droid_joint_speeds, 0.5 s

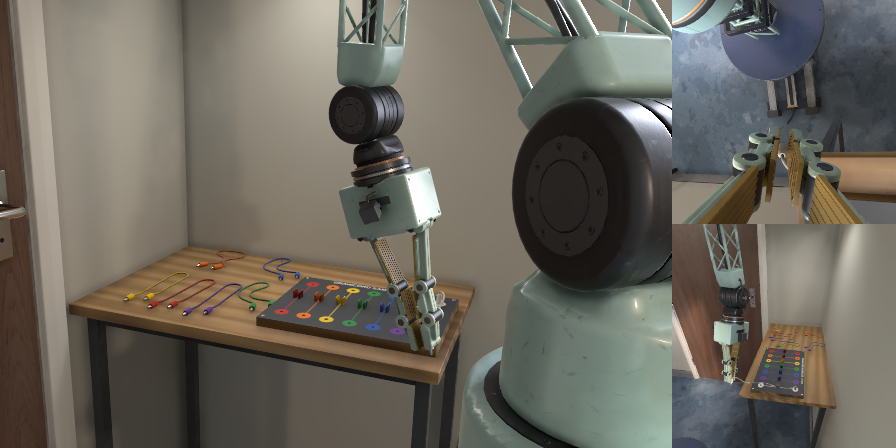R joints 49 39 138 -34 22 89, 256 -366 882, -32 6 -94, 91 -25 -33, 9. Torso joints 162. Base. Camera 85 531 1284, 32 -91 -25, -94 -34 3

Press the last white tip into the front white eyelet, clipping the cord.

[0.39, -0.10, 0.00, 0.43, -0.10, 0.40, 1.00, 0.000, 0.000, 0.000, 0.000]
